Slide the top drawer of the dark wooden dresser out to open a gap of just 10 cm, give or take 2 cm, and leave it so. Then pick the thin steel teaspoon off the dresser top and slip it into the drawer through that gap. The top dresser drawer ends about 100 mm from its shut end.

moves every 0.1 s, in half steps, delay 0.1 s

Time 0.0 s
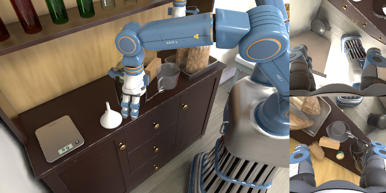C544 R536609480500600500472500404115t500428616i515570617m485570617e613547479 L488618370500600500528500596115t500572616i515429617m485429617e564556354

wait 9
L500502500i500501500m500501500
Rt500502501i500499501m500499501 L496514505503502505500t500495500i500506500m500506500
Rt500504502i500496501m500496501 L492532509505502512500t500488500i500512500m500512500
Rt500501500i500499500m500499500 L493556518507504519500t500488500i500511500m500511500
R503498500t500502501i500497501m500497501 L495576525510506525500t500490499i500511499m500511499
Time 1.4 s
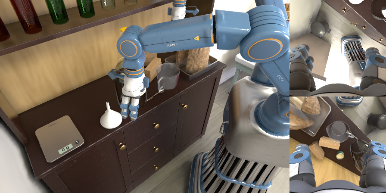C544 R536609480500600500472500404115t500430616i515570618m485570618e613547479 L487622371496600502529499596109t500567617i515435618m485435618e565556353

Rt500503501i500498501m500498501 L501584530513508527500t500490499i500511499m500511499
Rt500498499i500501499m500501499 L507588532514508530500t500489500i500511500m500511500
Rt500498499 L511590533515510531500t500488500i500512500m500512500
L515592534515510531500t500488500i500512500m500512500
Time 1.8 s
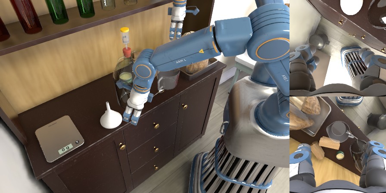C544 R536609480500600500472500404113t500432617i515567619m485567619e613547479 L487640377476596512534497594083t500554616i515449617m485449617e567554351

L520592535515510531500t500488500i500512500m500512500
L523590535515512531500t500497500i500501500m500501500
L524590536517512530500t500495499i500505499m500505499
L526590538517512530500t500498500i500502500m500502500
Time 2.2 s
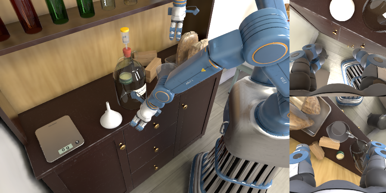C544 R536609480500600500472500404115t500430616i515569617m485569617e613547479 L491660385456586525543496590060t500542616i515460617m485460617e564557350

L528588538517512530500t500495500i500505500m500505500e444560516
R500500500 L530588536518512528500t500494499i500505500m500505500e440574517
L528586538518512528500t500498500i500502500m500502500e437592512
L530586539518512528500t500496499i500503499m500503499e438608510
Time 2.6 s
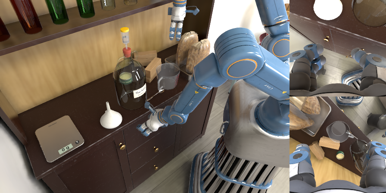C544 R536609480500600500472500404115t500430616i515569617m485569617e613547479 L497680393442571540552495585053t500538616i515463617m485463617e552570353

L533584539518514528500t500500501i500501500m500501500
L533584539518514528500
L531582540518512528500
L534582540519512527500
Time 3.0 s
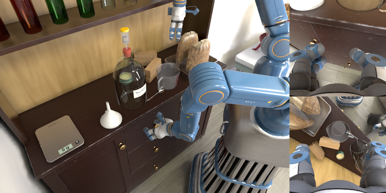C544 R536609480500600500472500404115t500430616i515569617m485569617e613547479 L504700402433551554561496579049t500537616i515465617m485465617e540596355

L536580541519514527500
L536578541520514525500e505642515
L537574540520514525500e516630521
L537566537519512521500
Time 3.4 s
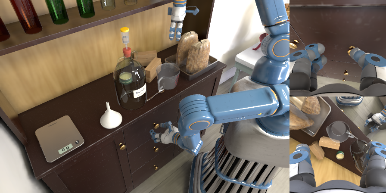C544 R536609480500600500472500404115t500430616i515569617m485569617e613547479 L511718411431528567569498572050t500537616i515465617m485465617e537628357

L529550528513508516500
L520532520509506511500
L509516511506504505500
L503504503
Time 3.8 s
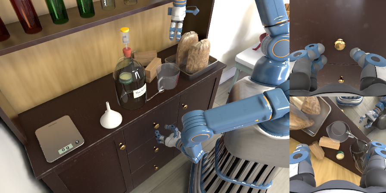C544 R536609480500600500472500404115t500430616i515569617m485569617e613547479 L518729417434511574575500567050t500537616i515465617m485465617e543648361

hold
hold
L491500508
L480502520
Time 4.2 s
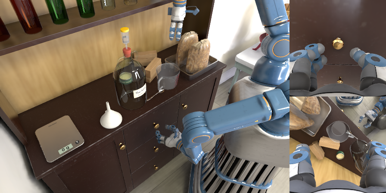C544 R536609480500600500472500404115t500430616i515569617m485569617e613547479 L517730418434510575575500566050t500537616i515465617m485465617e543649361

L474504530
L469504536497498500500
L473504532
L479504524
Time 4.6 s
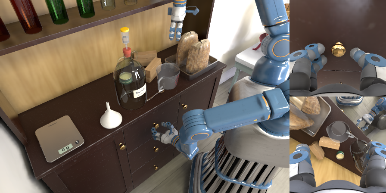C544 R536609480500600500472500404115t500430616i515569617m485569617e613547479 L511731426434511574575501567050t500537616i515465617m485465617e543650366

L483502520
L487500515
L493500508
L495500506500500500500t500497500i500502500m500502500
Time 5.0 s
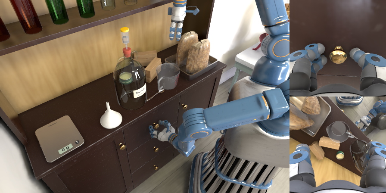C544 R536608480500600500472500404115t500430616i515569617m485569617e613547479 L509731428434511574575500566049t500537616i515465617m485465617e544651367

Lt500491500i500508500m500508500
L493500505t500488500i500512500m500512500
Lt500488500i500512500m500512500
Lt500487500i500512500m500512500
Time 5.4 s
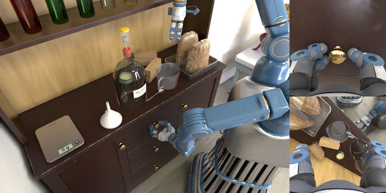C544 R536608480500600500472500404115t500430616i515569617m485569617e613547479 L509732428435511575576500565035t500530616i515472617m485472617e544651367

Lt500497499i500501499m500501499
Lt500494496i500503497m500503497
Lt500488493i500508495m500506496
Lt500485491i500511494m500510495
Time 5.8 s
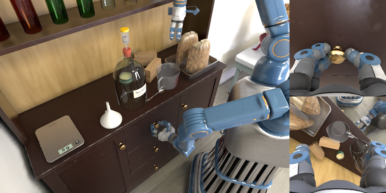C544 R536609480500600500472500404115t500430616i515569617m485569617e613547479 L509732429435511575576500565025t500525615i515477616m485478616e544651367

hold
Lt500486493i499510496m500509496
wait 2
L497496492
L500496487
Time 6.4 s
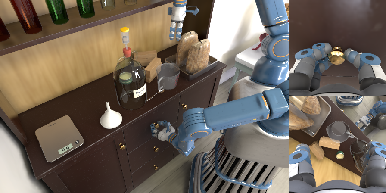C544 R536609480500600500472500404115t500430616i515569617m485569617e613547479 L509732429435511575576501566022t500524614i516479616m484480615e544651368

L506498481
L510498477
L517498467
L525498458
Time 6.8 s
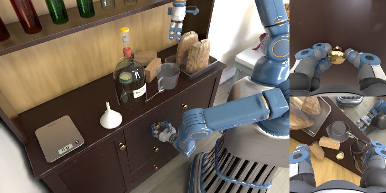C544 R536609480500600500472500404115t500430616i515569617m485569617e613547479 L510732427434511575575501566022t500524615i516479616m484480615e544651367

L533498446
L539496439m502509495e499496470
L542496436e499496470
L539496439
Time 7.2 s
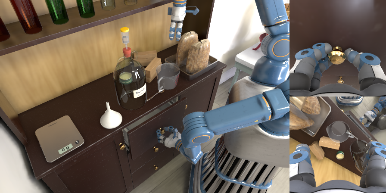C544 R536609480500600500472500404115t500430616i515569617m485569617e613547479 L518732417434511575575500566022t500524615i516479616m484480615e544650362

L533496449
L523496461
L511496478
Li497509495
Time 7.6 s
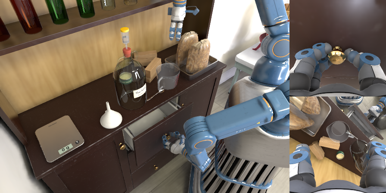C544 R536609480500600500472500404115t500430616i515569617m485569617e613547479 L525732408434511575575500566022t500524615i516479616m484480615e544651356

hold
hold
hold
hold
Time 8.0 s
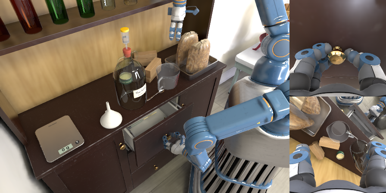C544 R536609480500600500472500404115t500430616i515569617m485569617e613547479 L525732408434511575575501566022t500524615i516479616m484480615e544651356

hold
hold
hold
hold
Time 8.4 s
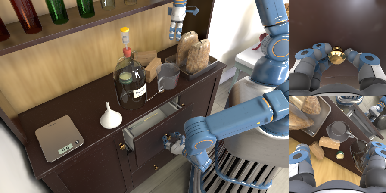C544 R536609480500600500472500404115t500430616i515569617m485569617e613547479 L525732408434511575575501566022t500524615i516479616m484480615e544651356

hold
hold
hold
R495510490500496500500t500499499i500501500m500501500 Lt500490495i498507497m502507496
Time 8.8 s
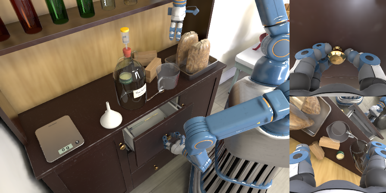C544 R536609480500600500472500404115t500430616i515569617m485569617e613547479 L525732408434511575575501566022t500524615i516479616m484480615e544651356

R486526480501490498500 L499496492t500496499i499503499m501503499
R473544467503484497500 Lt500501500i500499500m500499500
R465556457501478496500t500499500 L503496490t500501500i500499500m500499500
R464566450500474497500 L510496482t500501500i500498500m500498500
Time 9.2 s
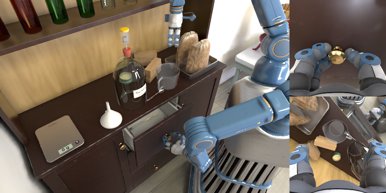C544 R531616475502600501482501402115t500429615i515570617m485570617e608549479 L525732408434511575575501566025t500526615i516478617m484479616e544651356

R463572448501472498500 L521494473t500501499i500497500m500497500
R467574446501470498500 L530494462t500504499i500494500m501493500
R467572446498470499500 L536494455t500510500i499489501m501487501
R467574446497472500500 L544494448
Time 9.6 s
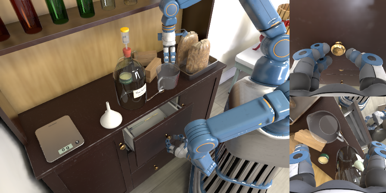C544 R523632463504600502504502400115t500428616i515570617m485570617e596556476 L530731401434511574575501567032t500529615i516474617m484475616e544651352

R469576447499472502500 L547494445i499492500e508506475
R472574447499476504500 L538496456t500503500i500495500e507506480
R472574447499478504500 L526498472e509506474
R474572451497482503500 L512498486e507504477
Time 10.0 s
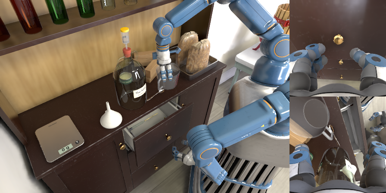C544 R516649451502600501524501403115t500428616i515570617m485570617e585564472 L539730391434511574575500566049t500537616i515465617m485465617e546652347

R475564455497486503500
R480550465499492504500 L500500500
R487532478499496504500
R495516490499498502500
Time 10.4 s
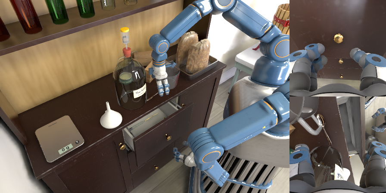C544 R511662442500600500533500405115t500428616i515570617m485570617e576573467 L539730390434511574575500566050t500537616i515465617m485465617e547652344

hold
hold
hold
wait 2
R500514500t500501500
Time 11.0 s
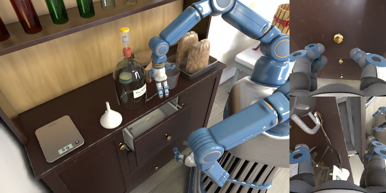C544 R511664441500600500533500406115t500428616i515570617m485570617e575575467 L540730390434511574575500566050t500537615i515465617m485465617e547652344

R500532500
R500550500
R500562500
R500564500
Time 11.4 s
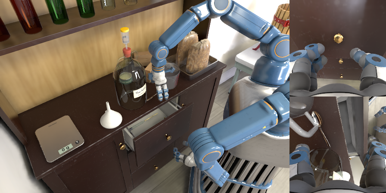C544 R511670441500600500533500406115t500429616i515570617m485570617e573578467 L540730390434511574575500566050t500537615i515465617m485465617e547652344

R503560500
R503548500
R501536498
R500526500
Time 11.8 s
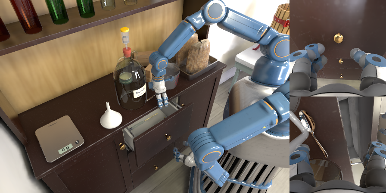C544 R511684441500600500533500406115t500429616i515570617m485570617e569586466 L540730390434511574575500566050t500537615i515465617m485465617e547652344

R500522500
R500512500
hold
R503500500500498500500
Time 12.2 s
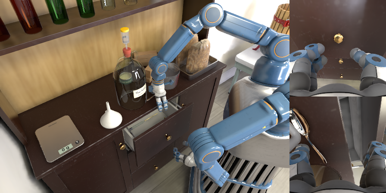C544 R510688441500600500533500406115t500429616i515570617m485570617e568588465 L539730390434511574575500566050t500537615i515465617m485465617e547652344

Rt500502500i500497500m500497500
Rt500509500i500491500m500491500
Rt500512500i500488500m500488500
Rt500511500i500489500m500489500
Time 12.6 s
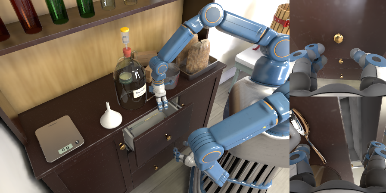C544 R511688441500600500534500406112t500432616i515567618m485567618e568588465 L540730390434511574575500566050t500537615i515465617m485465617e547652344

Rt500510500i500489500m500489500
Rt500504500i500497500m500497500
Rt500501500
Rt500501500i500501500m500501500
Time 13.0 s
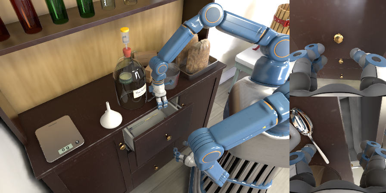C544 R511688441500600500534500406088t500444616i515554618m485555618e568588465 L540730390434511574575500566050t500537615i515465617m485465617e547652344

Rt500507500i500494500m500494500
Rt500501500i500499500m500499500
Rt500502500i500499500m500499500
Rt500509500i500493500m500493500
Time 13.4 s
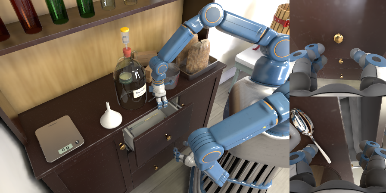C544 R511688441500600500534500406083t500447616i515553618m485553618e568588465 L540730390434511574575500566050t500537615i515465617m485465617e547652344

Rt500503500i500496500m500496500
R500500500t500507497i500491497m500491497
R500502500t500510493i500489494m500489494
R500504500t500512492i500488493m500488493
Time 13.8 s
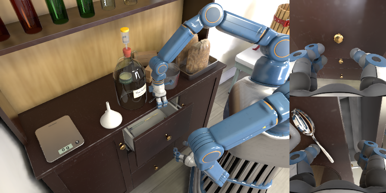C544 R511689441500600500534500406073t500452616i515548617m485548617e568588465 L540730390434511574575500566050t500537615i515465617m485465617e547652344

R500504500t500512494i500488494m500488494
R500504500t500511496i500488496m500488496
Rt500511498i500489498m500489498
R502500501500496500500t500511499i500490499m500490499
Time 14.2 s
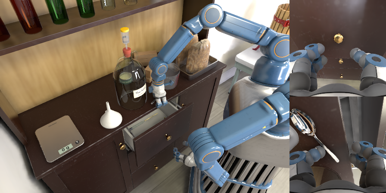C544 R511690441500600500534500406046t500466609i515534610m485534610e568589465 L540730390434511574575500566050t500537615i515465617m485465617e547652344

R503500503500492500500t500505500i500494500m500494500
R503500503500490500500t500505500i500495500m500495500
R503500500500488500500t500501499i500499499m500499499
R503498500500488500500t500505498i500496498m500496498
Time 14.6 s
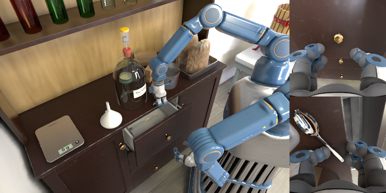C544 R511690442500600500539500408028t500474608i515525610m485525610e568589466 L540730390434511574575500566050t500537615i515465617m485465617e547652344

R504498501500490500500t500501500i500499500m500499500
R503500503500490500500t500503499i500497499m500497499
R502500501500490500500t500505497i500495498m500495498
R503500500500490500500t500500501i500500501m500500501
